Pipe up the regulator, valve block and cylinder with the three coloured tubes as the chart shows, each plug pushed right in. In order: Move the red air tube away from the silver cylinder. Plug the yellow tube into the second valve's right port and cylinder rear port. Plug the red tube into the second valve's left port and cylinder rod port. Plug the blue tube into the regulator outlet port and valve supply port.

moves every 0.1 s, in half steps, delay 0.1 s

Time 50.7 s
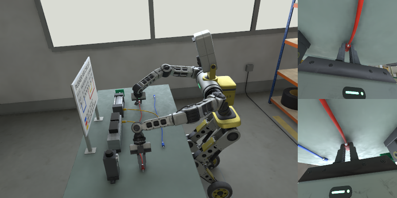C530 R466719623495585553400500491014e523659640 L478719448506585447599500510014e546660480

R485464513498466504500 L493466525500518503500
R484480512498468504500 L487482530500522503500
R487486512498470504500 L483482542501528504500
R488490511498472504500e510476529 L482486549501534504500
R488490508500474503500e510484529 L481490551501536504500
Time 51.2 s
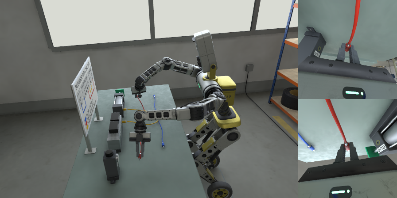C530 R462708627477585547407495462014e525649651 L475708457491585448599503488014e551655478

R490492509499474501500e508488530 L481494551503536503500
R490494509497474503500e509490535 L481494551503536503500
R488494511497472503500 L483496553503536503500
R488494511497472503500 L483496553504534504500
R487494509497470503500 L483494553504534504500
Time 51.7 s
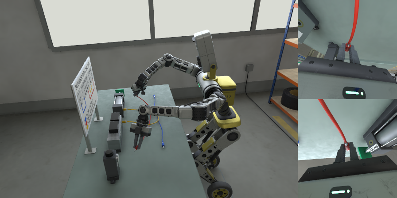C530 R459706629463585538421492440014e528646660 L470706472471585456589507455014e554654475

R487494509497468503500 L484494554504536504500
R488494511496466504500 L483496556504536504500
R488496511496466504500 L484496554503536503500
R488496511497466503500 L484496554503536503500
R488496511497466503500 L484496554505536503500
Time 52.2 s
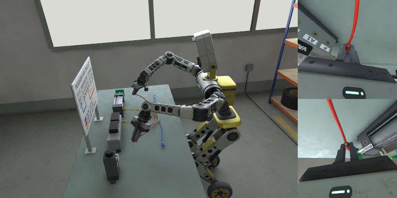C530 R455704632451584522443488419014e531646672 L465704487455584471568511428014e556655474

R488496511494464502500 L485496556505536503500
R490494509494464502500 L485496556504536502500
R490494509496466501500 L485496556504536502500e494496505
R490496509496466501500 L487494554505536503500
R490496509496466501500 L488494556505536503500
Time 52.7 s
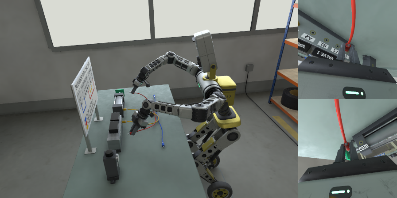C530 R452703635445584500474483405014e536649683 L461703502447584492539516409014e555655475

R491496511496466501500 L488496556504534502500
R492494509496470501500 L487496546503530500500
R494496505497478500500 L491496535503522500500
R497498503499486499500 L494498524503516500500
R499498501500490500500 L499500514503510500500
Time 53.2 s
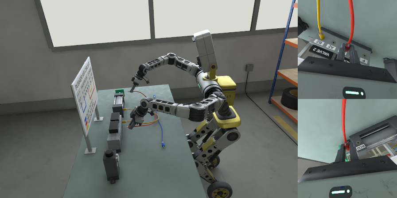C530 R450702637447583482502479402014e538654689 L458702516446583511511520403014e552656477

L501500507
L500500503
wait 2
R500500500
hold
R499502496 L498500504
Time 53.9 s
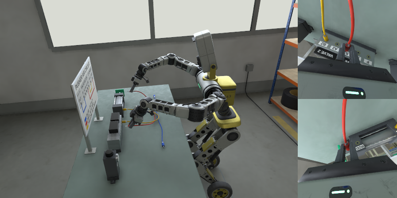C530 R450702637448583479506479402014e538655689 L457702518446583514507521402014e551656477

R494512473 L491508526
R487522450499498499500e477498465 L483520547499502501500
R483530451e475502463 L480530547
R485530462 L484532533
R490526477 L487524522
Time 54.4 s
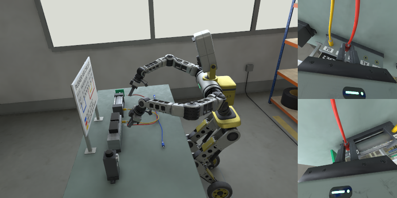C530 R447707628449583479507479402014e534655683 L454707526446583514506520402014e546657481

R492518488 L491518511
R489508494 L488508505
R485502498 L484502501
R483500499 L483500499
R486500499 L486500499
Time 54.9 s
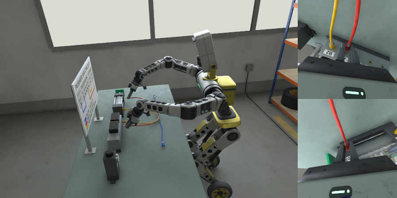C530 R443710626449583478507479402014e531657679 L450710529446583514506520402014e542658485

R486500499 L486498499
R486500499 L487498498
L490500498
R496500501
hold
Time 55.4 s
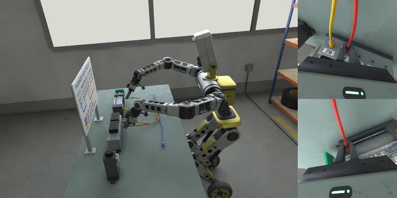C530 R441710625449583478507479403014e529658676 L447710529446583514506520402014e540659487

hold
R490500501 L490498498
R483500499 L485498498
R479500500 L479498497
R479500500 L479500497
R473502500 L476500497
R472502498 L473500497
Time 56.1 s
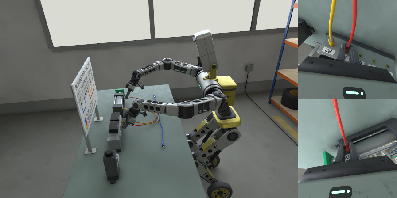C530 R439710625451584478507479402014e528660673 L445710529447584514506520402014e538659489

R476502500 L476500497
hold
L482500498500498506500
hold
R479502500
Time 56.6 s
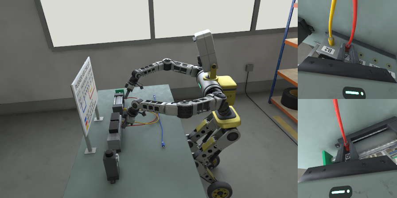C530 R438710625451585478507479402014e527660672 L444710528448584514506520402014e537660490

hold
R482502500 L482500498
R493502501 L493500498
R503500500 L503500500e512490489
R506500500 L506500500
hold
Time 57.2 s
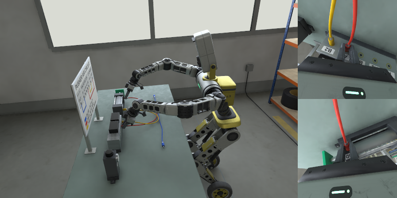C530 R438710625449583478507479403014e528660674 L444710528446583514506520402014e538659489

hold
R500500500501500501524 L500500500500500500524
R499498501 L499500499
L499498499
L500498500
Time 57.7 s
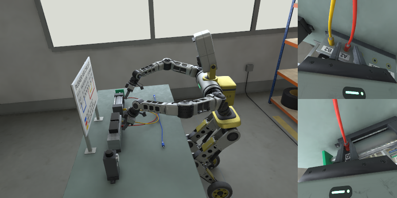C530 R438710625449583479507479402014e528660674 L444710528445583514506520402038e539658489

R501494501 L503496500
R505488503 L507490499
R519474507500502500500 L520474496
R532458512500504500500 L535458491500496500500
R543460518500516500500 L545460481499484499500
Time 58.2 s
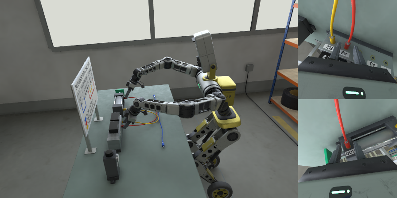C530 R441706626449583479506479402038e529658676 L447706528445583514507520402038e540657487

R546474521503526500500 L548474473496474498500
R543490521504530499500 L546488470496470498500
R540498518504532499500e517466507 L543498470496466498500
R539502516506534498500 L541502471496464498500
R537504515506534498500 L541504471496466498500
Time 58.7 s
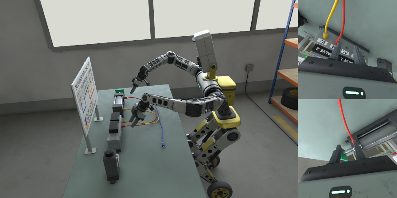C530 R453701632445584496481482403038e536648682 L460701520445583496533517407038e549652481

R537506515504534499500 L540506470496466496500
R539506516503534497500 L540506473496466496500e509488498
R539504516504534496500 L541506474495466497500e509488498
R539506516504534496500 L543506473497464497500e509490498
R540506515503534497500 L544506471497464497500
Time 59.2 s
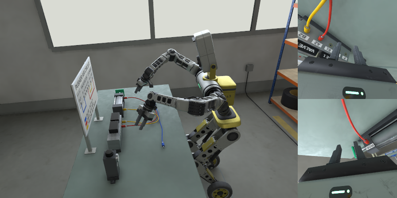C530 R463702636449584517450487414038e537643681 L471702513451584475561513422038e552649479

R542506517503534497500 L543506473496466496500
R540506515504534496500 L543506473496466496500
R540506515504534496500 L544506474498466494500
R542504514504534496500 L544504474498466494500
R542504514503534495500 L544504474497466497500
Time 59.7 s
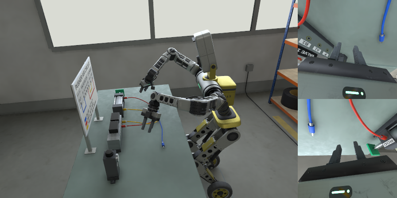C530 R475704640460585535425491435038e538640678 L484704505466585459584508446038e554648478

R542506514503532495500 L544506474497466497500
R542506514502532496500 L545506476498464494500
R543506515502534496500 L545506476498464494500
R543506515503534495500 L545504476499466496500
R543506512503534495500e500492492 L545504476500466494500
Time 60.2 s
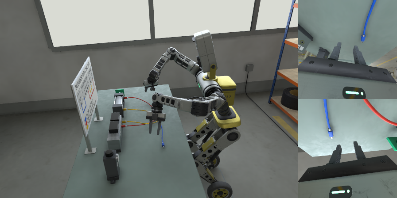C530 R487705645477585547408496462038e537639677 L496705498485584449597504477038e556648477

R542504511502534496500 L544504477500466494500
R535504509502528496500 L537504481499472496500e509498495
R526504509500522497500 L529504485499478496500
R518504505500514497500 L519504491500484497500
R511502503500508497500 L512502495500490500500
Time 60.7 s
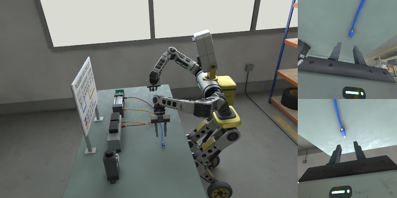C530 R496706647493585552401499487038e538638676 L506706493502585447600500504038e559649475

L506500498
R501500501500502500500 L501500499
hold
hold
R503520500 L501522499
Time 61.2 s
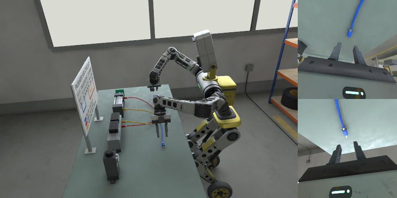C530 R497706648495585553400500490038e538638676 L507706492503585447600500507038e559650474

R503542500 L504544499
R503548500500502500500 L506550498
R503544500 L503544497501500499500
R501538501 L501536499
R500532500 L500530500
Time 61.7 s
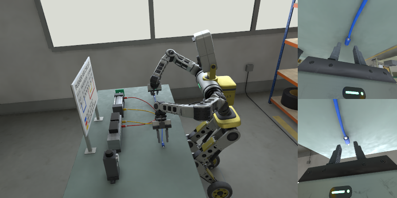C530 R498717648496585553400500491038e535642676 L508717491504585447600499507038e558653473

R500522500 L500522500
R501512499 L500514500
R501506499 L500506500
R500502500
hold
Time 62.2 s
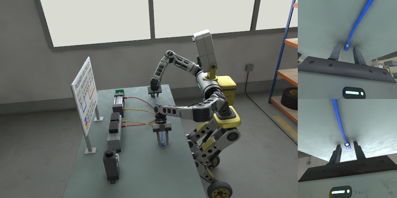C530 R498721648495585553400500491038e534645676 L508721491504585447600500507038e557655473

R500500500500500500462 L500500500500500500462
hold
hold
hold
hold
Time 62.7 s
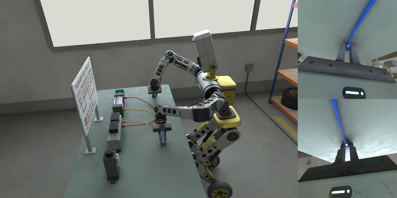C530 R498721648495585553400500491014e534645676 L508721491504585447600500507014e557655473

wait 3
R497464487500492503500 L493464498499512499500
R494432473500486506500 L485430498500524497500e517474498
R496440469498486504500 L482438498502530496500e517476498
R495466470500486503500 L480466496500534494500
R490478461498480504500 L478482496498536494500
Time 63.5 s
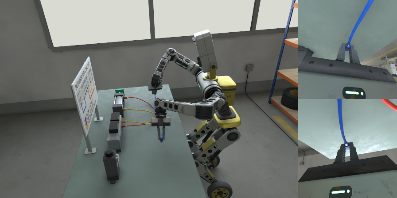C530 R497710642488585551402497482014e536640674 L505710491496585448599497488014e560651473

R490480447497474508500e500482476 L479486497499536496500
R489486437495470510500e497484470 L480488499499534496500
R488492430495466510500e495490470 L482490498499532496500
R487494428495464510500 L479492497499532496500
R487494428494464508500 L479494497499534496500
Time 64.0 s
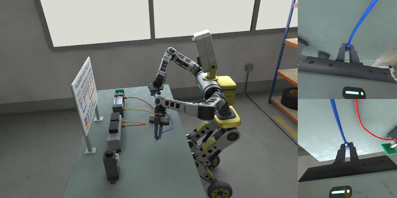C530 R494706626468585543411489456014e535636667 L499706490483585450590492456014e563651471

R488496430494466508500 L479494497497536497500
R490496431494468508500 L480494499497536497500
R491494436493470507500 L479494497497536497500e510516491
R491494439493470507500 L477494499497536497500e512516489
R491496439493470507500 L479496497496536496500
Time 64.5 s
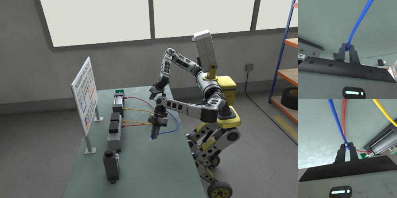C530 R491705607451584525430480431014e533636661 L493705490470585456569488429014e566654469

R492496437493472507500 L480496499495536497500
R494496439493472507500 L480496499496536498500
R494494439491470505500 L479494500496536498500
R494494439493470504500 L479494500496536498500
R494496439493472504500e495502483 L480496499496536498500
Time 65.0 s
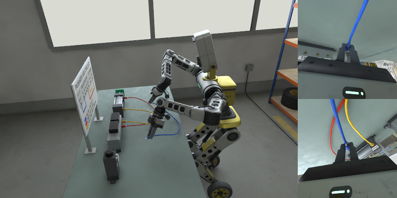C530 R489703590443582504453471417014e531637656 L488703489458584465540483410014e569656467

R494496439491472505500 L480496499496536498500
R494494439491472505500 L480494499494536500500
R495494437491472502500 L480496499494536500500
R496494439491472502500 L480496499496536501500
R497496449493476504500 L483496499497530500500
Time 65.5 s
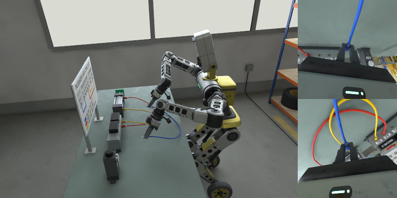C530 R488702573442579482478463410014e529639652 L482702489449583477507478403014e572658465

R497496460494482502500 L487496501497522500500
R499498474496486501500 L491498502497516500500
R499498484497492500500 L496500501499510501500
hold
R500500497 L500500500500502500500
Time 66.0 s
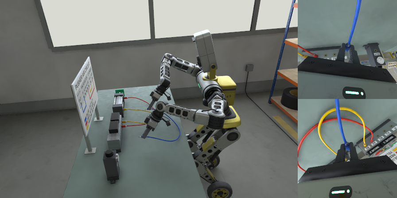C530 R487701564444578471491459409014e528642650 L479702489445582485491476403014e573660465

hold
hold
R500500500500498500500
hold
B500500505
B500500513
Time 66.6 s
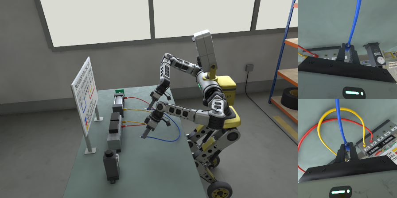C530 R487701564444578471491459409014e528642650 L479702489445582485490476403014e574660464

B500500522
R501500499 B500500529
L501500499 B500500537
B500500545
R500500497 B500500552
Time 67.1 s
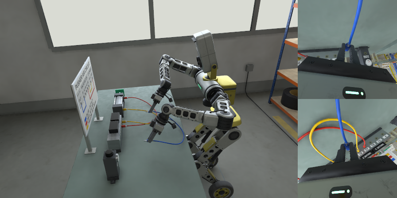C530 R490702553447578466500459409014e523642642 L489702478447582480499476403014e585660462

L501498499 B500500558
B500500563
L501500499 B500500568
B500500572
B500500576
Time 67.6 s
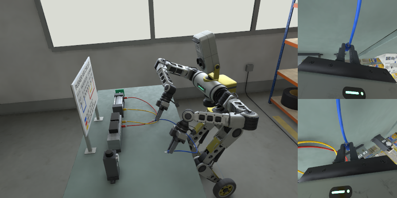C530 R502702527456578455521460411014e513642621 L519702453453582468521476405014e616660460

B500500578
B500500580
B500500580
L500500500500498500500 B500500580
B500500579
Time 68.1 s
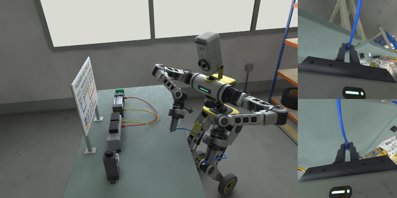C530 R525702498472578444546460421014e508642591 L564702432464582456549476416014e655660468

B500500578
B500500575
B500500570
B500500566
B500500561
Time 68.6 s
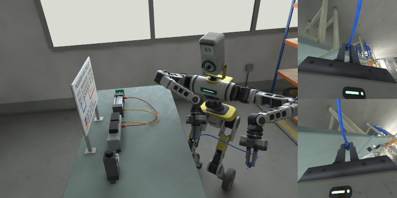C530 R556702478489578438567460438014e512642562 L612702426479582447572476434014e688660487

B500500555
B500500548
L497500500501500499500 B500500541
B500500534
R499500501 B500500526
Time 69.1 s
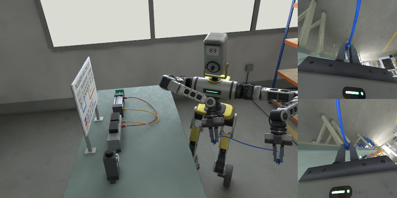C530 R580702469502578437578460453014e520642543 L644702430490583444583476450014e707660505

B500500518
R497498500 L497500500 B500500509
B504500502
B517500500
B532500500
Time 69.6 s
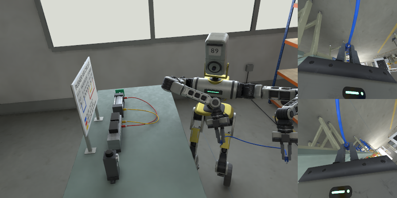C530 R586701468506577437581459458014e522642538 L653702433494583444586476455014e711660510

B541500500
B541500500
R501500501 L500498500 B531500500
B514500500
B502500496
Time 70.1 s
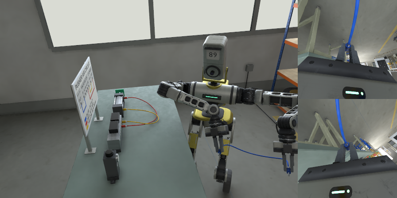C530 R579702449506578437581459458014e515642520 L646702414494583444586476455014e704660492

B500500488
B503500478
R496502498 L497502497500502500500 B506500469
B509500460
B511499452
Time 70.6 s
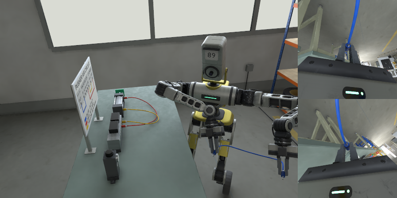C530 R571701449502578437578459453014e511642523 L635702410490583445583476449014e698660484

R499502499500502500500 L497500500 B512499445
R499500501 B513499439
B514500433
B515499429
B515499425
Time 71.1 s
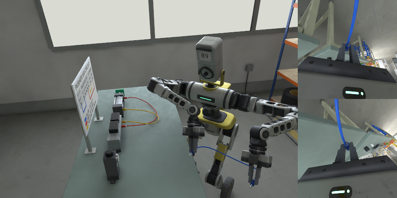C530 R541701453488577438566459436014e500642538 L595701401478583448570476432014e673660459

R499500501 L497500500 B516499422
B516499421
B517499421
B516499422
B516499424
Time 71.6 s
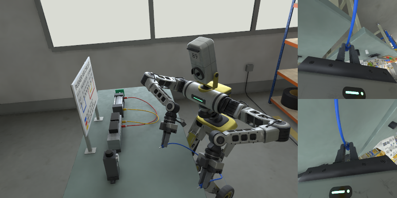C530 R504701469470577444544459420014e490642562 L540702402464583457546476415014e632660435

B515499427
B514499432
B513499437
L503498500 B512499443
B511499450
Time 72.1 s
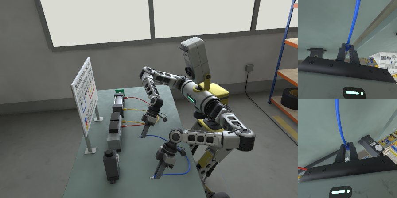C530 R476701491456577455520459411015e487642585 L492702418453583468521476405014e589660424

R501500499 B509500458
L501500499 B507500466
B505500474
B503500484
R500500497 L501500499 B501500493
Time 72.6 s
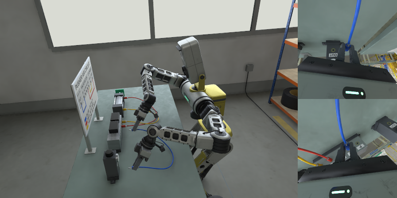C530 R463702507449577462506459409015e489642598 L468702432449583476507476403014e565660424

L503500497
hold
hold
hold
hold
R489506475 L488506513
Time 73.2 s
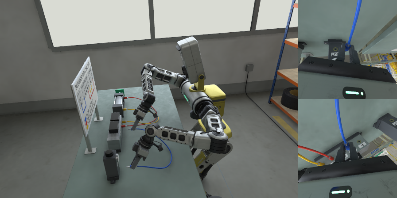C530 R462702508449577463505459409015e489642599 L467702433449583477505476403014e564660424

R478512448500498500500 L474510525500498500500
R474516440 L470514527
R478516445499498499500 L472516525
R483520456 L477520523
R485524468 L483524517
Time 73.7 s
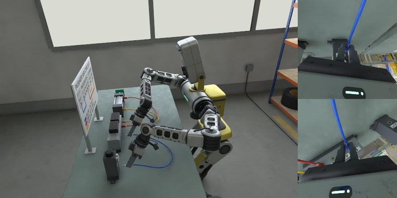C530 R457705496450578462506460409015e489647588 L461705438449583476506476403014e557657426

R489520478 L488522511
R494514487 L491516508
R489508494 L490508504
R485504498 L484502501
R483500499 L483500499
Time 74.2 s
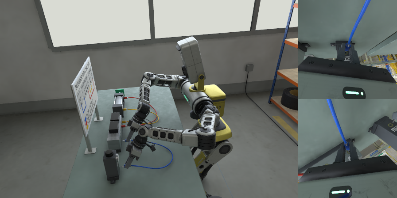C530 R454709491450578462506459409015e489652582 L457709441449583476506476403014e552657427

R484498501 L485498498
R486500499 L486498499
R486500499 L486500499
L492500500
hold
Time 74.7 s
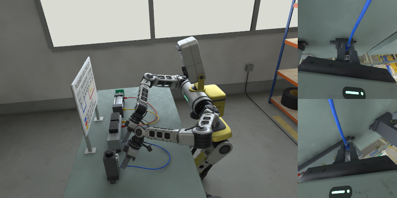C530 R450710491450578462506459409015e489654582 L453709441449583476506476403014e548657429

hold
R490500498 L492500500
R483500499 L483500499
R480500499 L480500499
R480500499 L480500499
R476500497 L477500499
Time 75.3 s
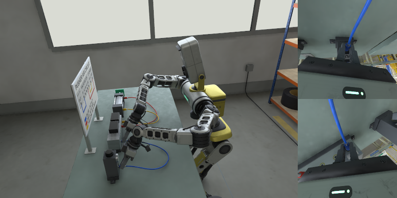C530 R448709490451578462506459409015e489654581 L451709441450583476506476403014e546656429

R473500497 L475500499
R477500499
hold
hold
R494500500 L494500500
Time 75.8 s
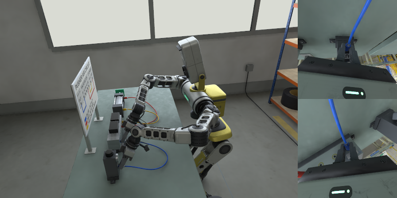C530 R447709490451579462506460409015e489655581 L450709441451584476507476403014e544656430

R504500499 L503500500
R506500500 L506500500
hold
R504500502
R506500500
R506500500500500500523 L504500502500500500524
